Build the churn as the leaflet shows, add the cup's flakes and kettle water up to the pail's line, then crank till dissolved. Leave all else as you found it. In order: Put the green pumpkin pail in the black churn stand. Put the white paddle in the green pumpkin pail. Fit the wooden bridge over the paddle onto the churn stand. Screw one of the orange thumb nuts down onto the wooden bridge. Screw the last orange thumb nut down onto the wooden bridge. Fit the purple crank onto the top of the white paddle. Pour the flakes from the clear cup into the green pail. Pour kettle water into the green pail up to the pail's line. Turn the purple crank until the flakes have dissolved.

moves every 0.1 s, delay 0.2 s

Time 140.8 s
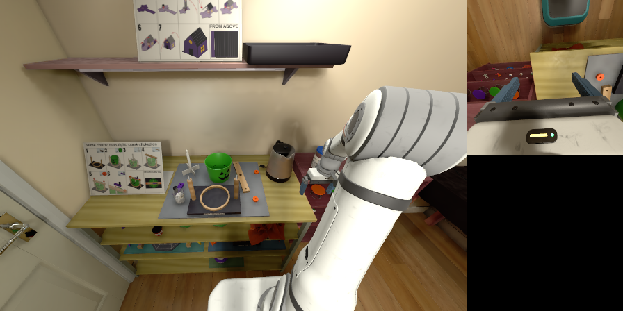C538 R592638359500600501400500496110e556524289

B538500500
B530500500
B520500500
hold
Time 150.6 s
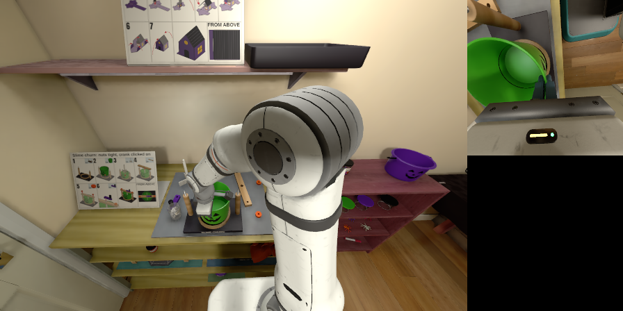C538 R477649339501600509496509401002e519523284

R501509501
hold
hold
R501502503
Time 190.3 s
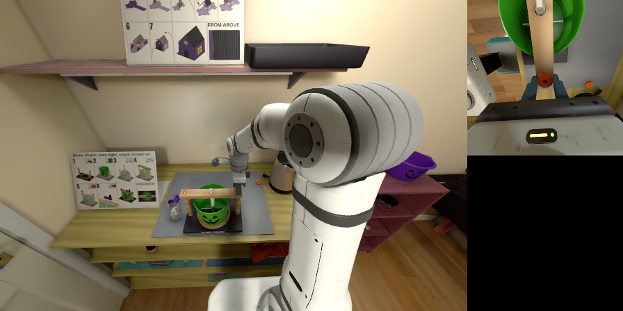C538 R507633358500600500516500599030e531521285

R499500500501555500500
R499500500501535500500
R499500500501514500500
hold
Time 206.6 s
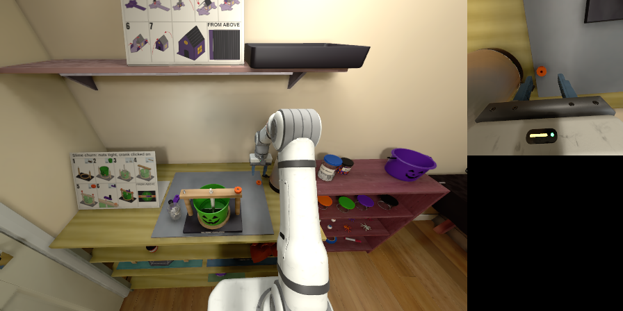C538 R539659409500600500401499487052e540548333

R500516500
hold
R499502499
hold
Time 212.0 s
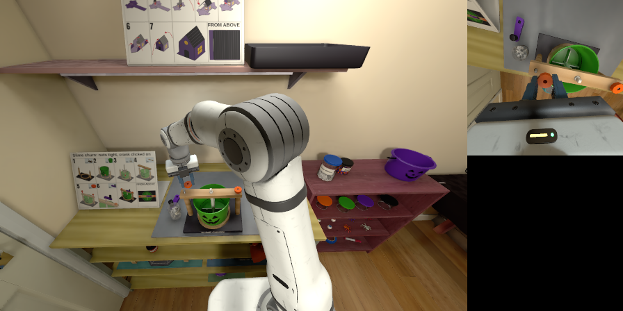C538 R453623355500600500591500541029e511527292

hold
hold
hold
hold
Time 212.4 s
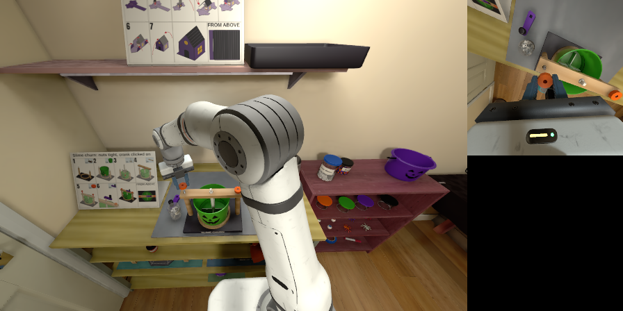C538 R450622354500600500588500548029e510527292

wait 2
R499504502
R497508504
R496511505
R497512504
R499512502
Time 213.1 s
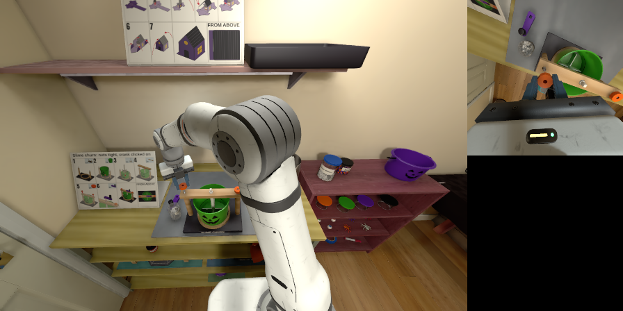C538 R450624355500600500588500547029e509528293

R500512501
R500510500
R500508500
R500506500
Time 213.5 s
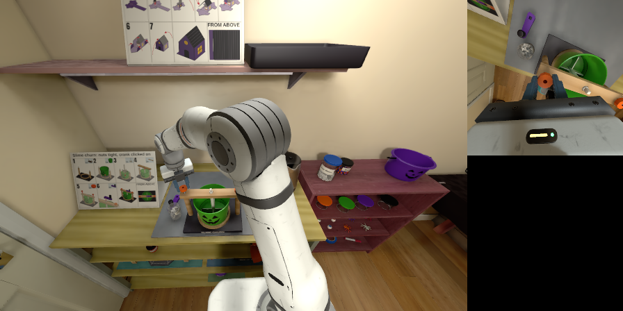C538 R449629356500600500588500547029e507529295

hold
hold
R500503500
R500500500
R500500499
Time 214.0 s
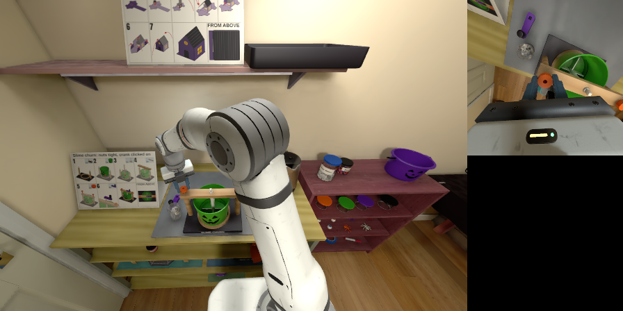C538 R449630356500600501588500547029e507529295

hold
R500503499
R500506499
hold
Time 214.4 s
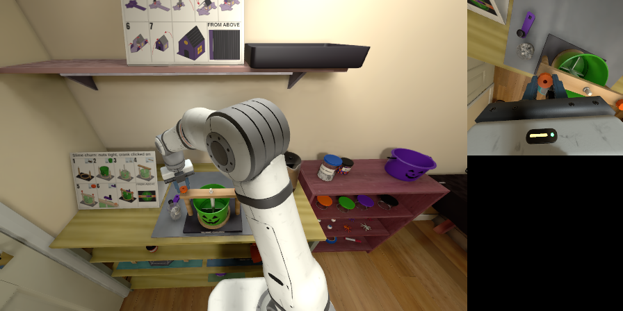C538 R449630356500600500588500547029e507529295

hold
R500503499
R500500500
R500500501
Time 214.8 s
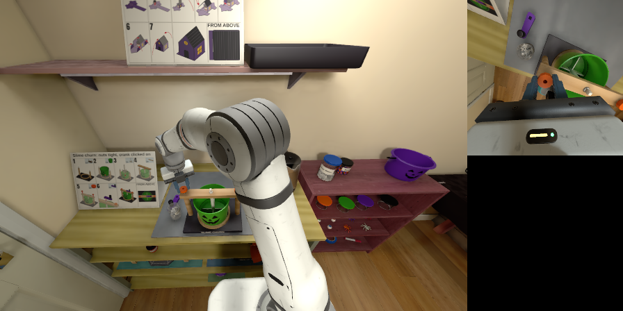C538 R449630356500600501588500547029e507529295

R499500502
R499503502
R499506501
hold
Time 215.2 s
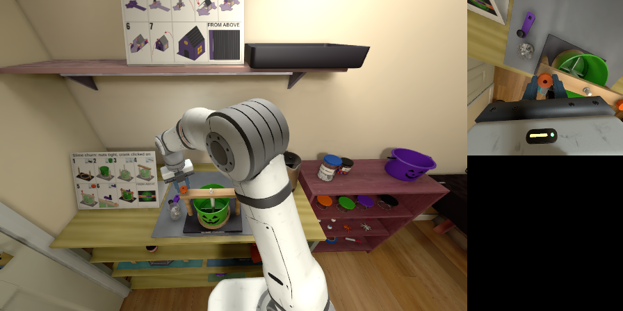C538 R449630356500600500588500547029e507530296

hold
hold
R500501500
R500503500
R500503500
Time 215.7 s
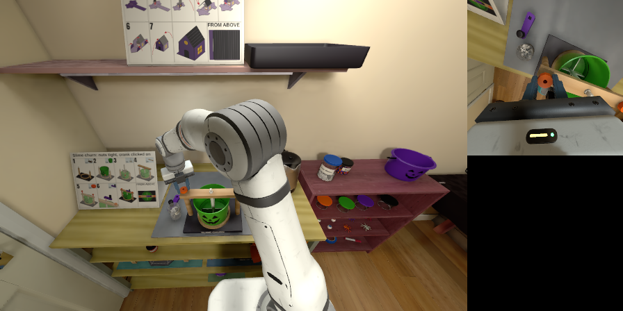C538 R449631356500600500588500547029e507530296

R500503500500503500500
R500502500500522500500
R500502500500544500500
R500502499500556500500
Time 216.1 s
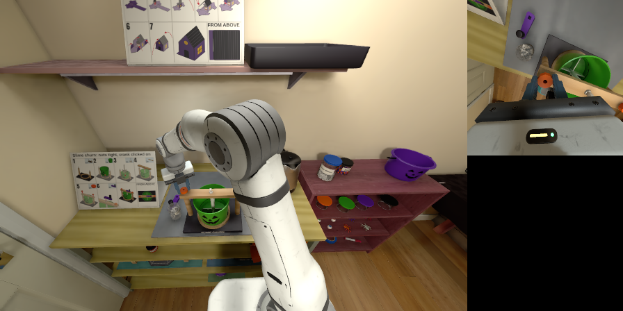C538 R449632356500600500590500544029e506530296

R500502499500558500500
R500502499500558500500
R500502499500559500500
R499502499501559500500
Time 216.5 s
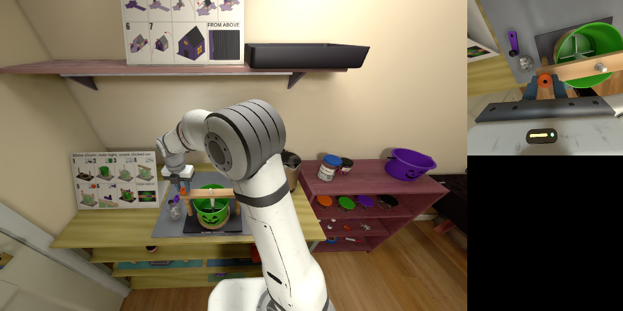C538 R449632356500600500595500469029e506530296

R499502499501559500500
R499502499500558500500
R499502499500558500500
R498502499501559500500
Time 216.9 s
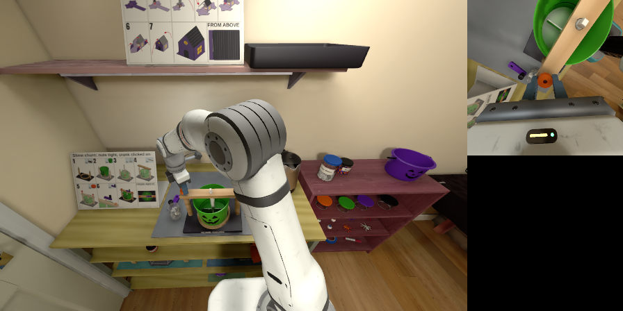C538 R449632356500600500542500409029e506530296

R498502499501559500500
R498502499500559500500
R498502500500558500500
R498502500501558500500
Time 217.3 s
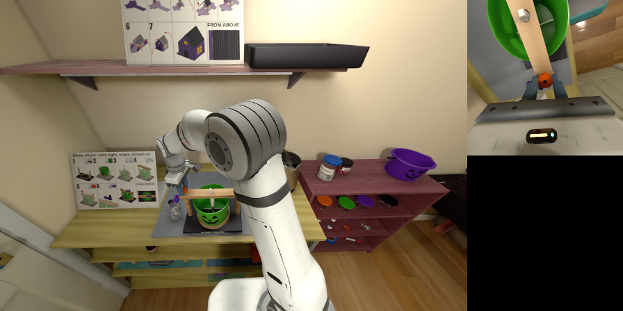C538 R449632356500600500462500407029e506530296

R498502500501559500500
R498502500501559500500
R498502501501559500500
R498502501501558499500
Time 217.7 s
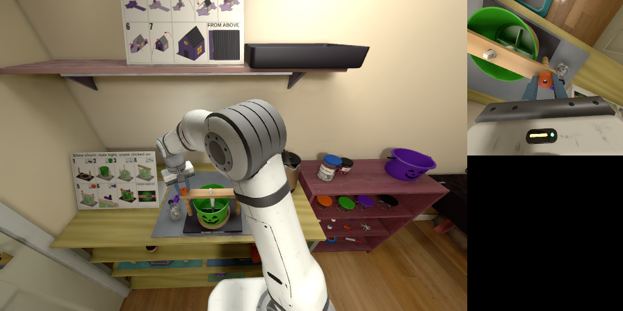C538 R449632356500600500406500465029e506530296

R498502501501558499500
R498502501501559500500
R499502501500559500500
R499502502500559500500
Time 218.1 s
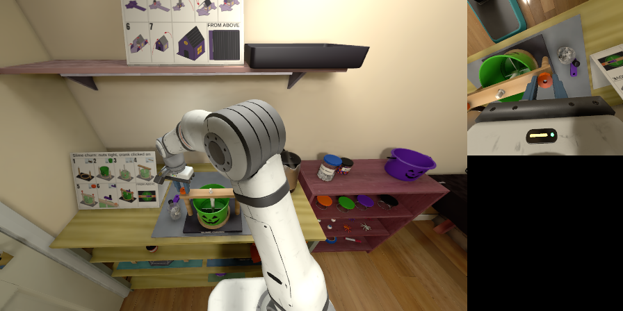C538 R449632356500600500410500544029e506530296

R499502502501558500500
R499502501501558500500
R500502501501559500500
R500502501501559499500
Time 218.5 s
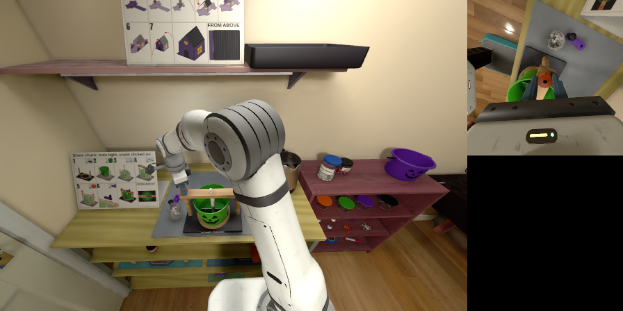C538 R449632356500600500471500596029e506530296

R500502501501555499500
R500502501501536500500
R500502500500515500500
hold
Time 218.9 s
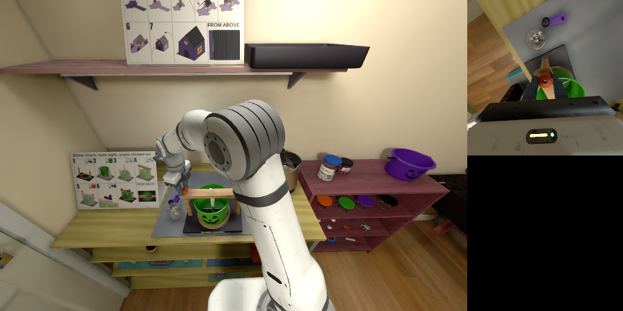C538 R449632356500600500547500589029e506530296

hold
R500502500500500500512
hold
hold
hold
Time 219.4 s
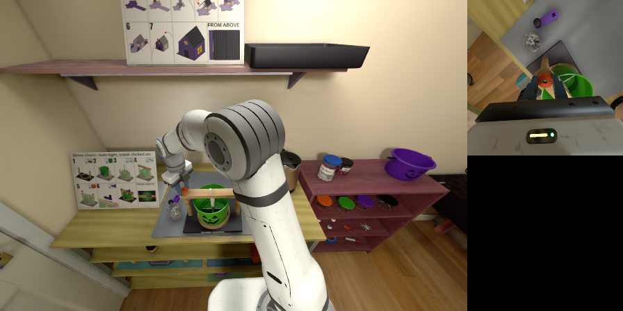C538 R449632356500600500552500586029e506530296

R500500500501496500500
R500499500500477500500
R500499500500457500500
R500500500500445500500
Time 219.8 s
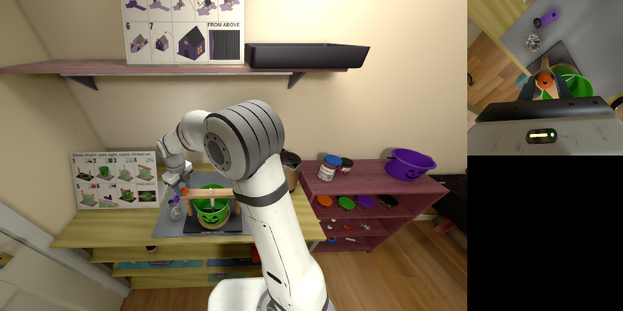C538 R449633356500600500547500588041e506530296

R500500500500442500500
R500499499499442500500
R500499500499442500500
R500499500500442500500
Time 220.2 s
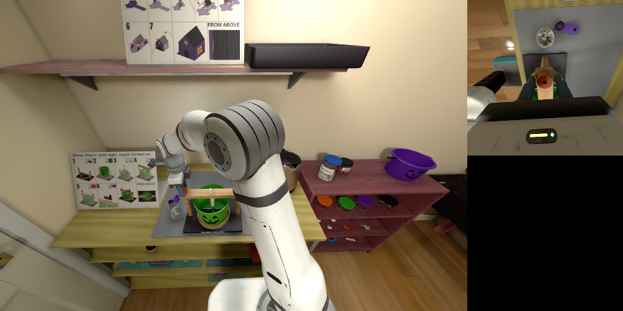C538 R449633356500600500473500596041e506530296

R500499500500442500500
R500499499500442500500
R500500500499442500500
R501500500499443500500
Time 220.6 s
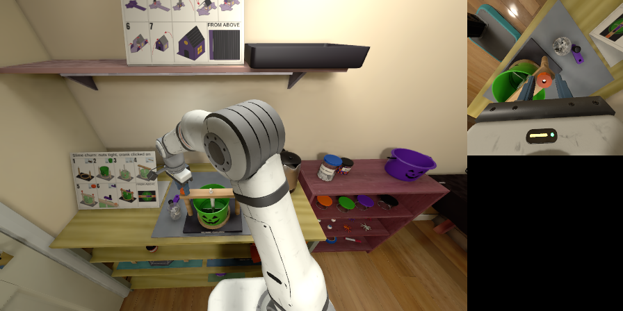C538 R449632356500600500411500546041e506530296

R500500500500443500500
R500500500500442500500
R500500499500442500500
R500500500499442500500
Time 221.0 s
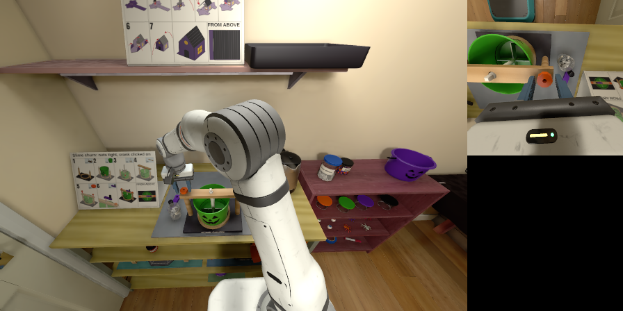C538 R449632356500600500406500466041e506530296

R500500500499442500500
R500500500500442500500
R500500500500442500500
R500499500500442500500
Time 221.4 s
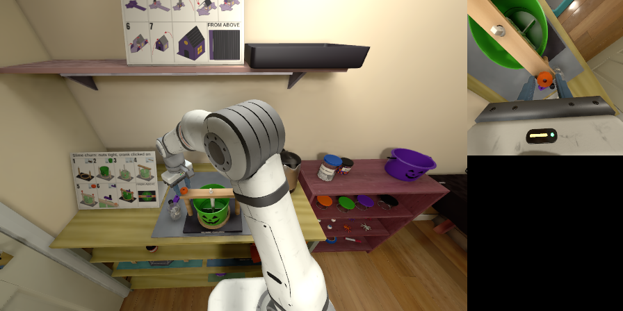C538 R449632356500600500461500408041e506530296

R500500500500442500500
R500500500500442500500
R500500499500442500500
R500499500500442500500
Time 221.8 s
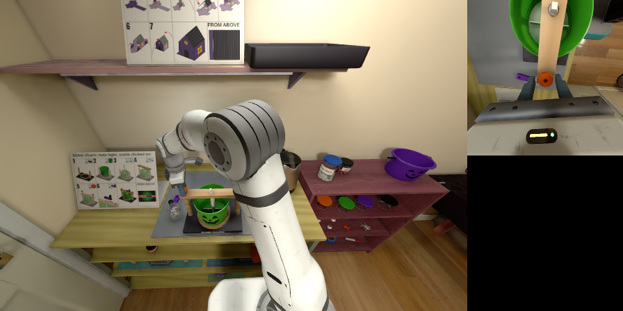C538 R449632356500600500541500409041e506530296

R500499500499443500500
R501500500499443500500
R501500500500442500500
R500500500500442500500
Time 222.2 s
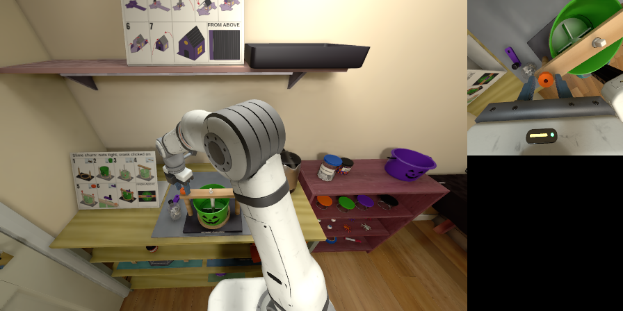C538 R449632356500600500594500467041e506530296

R500500500500446500500
R500500500500465500500
R500500500500486500500
hold
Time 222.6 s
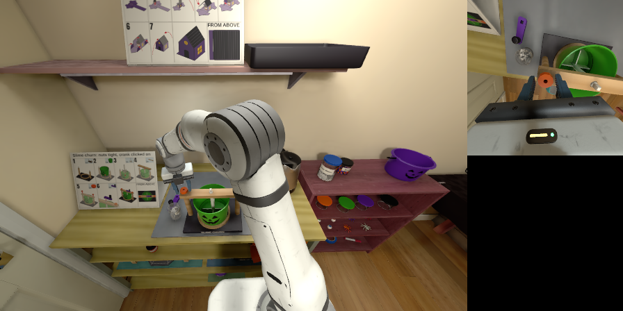C538 R449633356500600500590500543041e506530296

R500500500500500500484
hold
hold
hold
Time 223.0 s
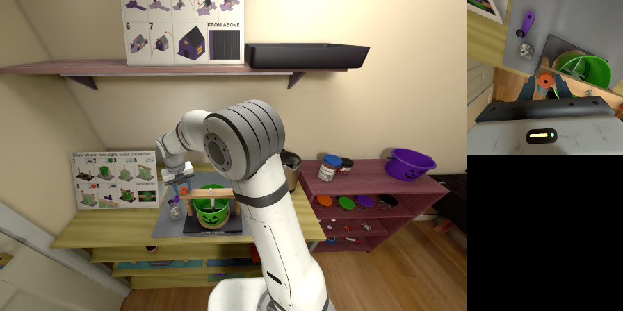C538 R449632356500600500588500548036e506530296

R500500499500504500500
R500500499500523500500
R500500499500544500500
R499500499500555500500
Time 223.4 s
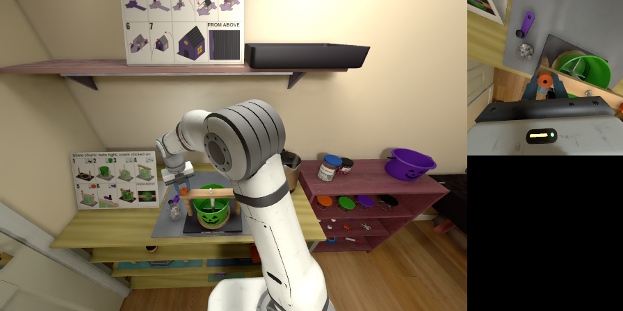C538 R449632356500600500590500543030e506530296

R499500499500558500500
R499500499501559500500
R499500499501559500500
R499500499501558500500
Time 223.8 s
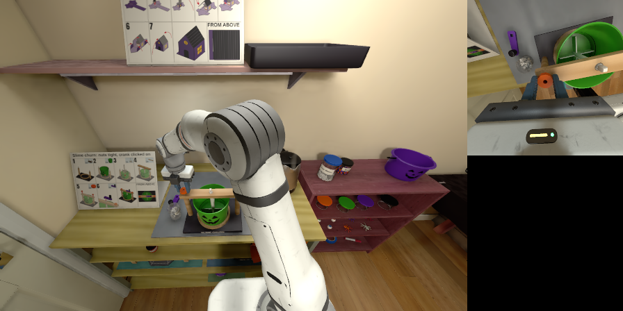C538 R449632356500600500595500469030e506530296

R498500499500558500500
R498500499500559500500
R498500500501559500500
R498500500501558500500
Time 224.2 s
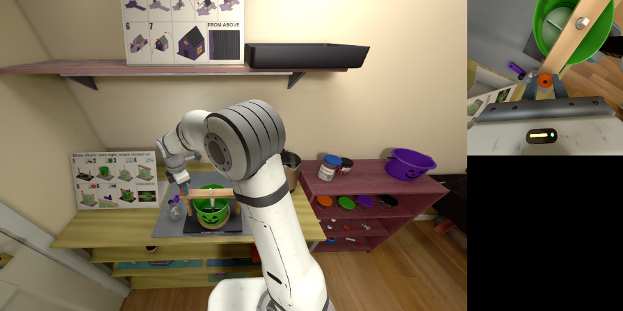C538 R449633356500600500542500409030e506530296

R498500500501558500500
R498500500501559501500
R498500500501559500500
R498500501501559500500
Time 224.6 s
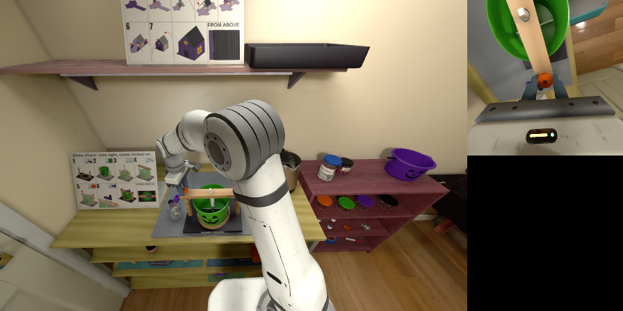C538 R449633356501600499462500407030e506530296

R498500501501558500500
R498500501502558500500
R499500501502559499500
R499500501501559499500
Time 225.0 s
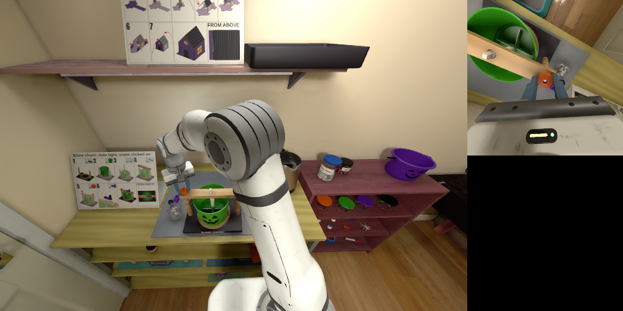C538 R449633356500600499403499474030e506530296

R499500501501559499500
R499500501501558499500
R499500501501558499500
R500500501501559499500
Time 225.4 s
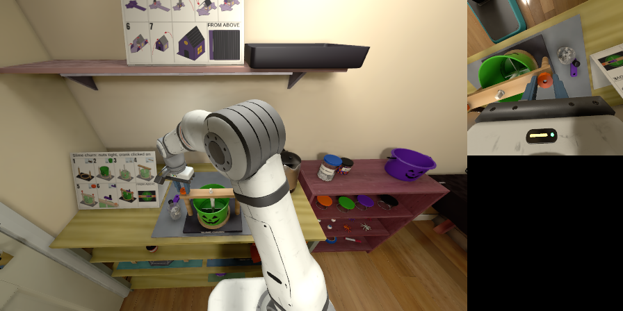C538 R449633356500600500410500545030e506530296

R500500501500559500500
R500500501500558500500
R500500501500558500500
R500500500501558500500
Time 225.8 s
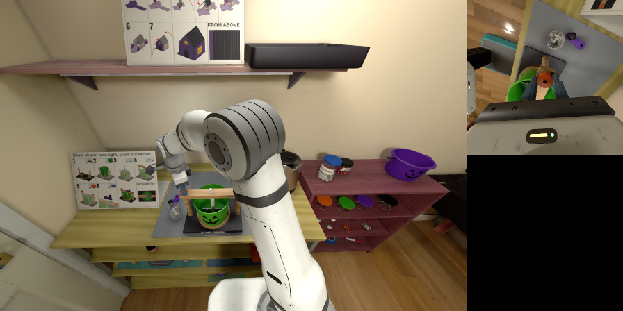C538 R449633356500600500472500596030e506530296

R500500500501554499500
R500500500500535499500
R500500500500514500500
hold
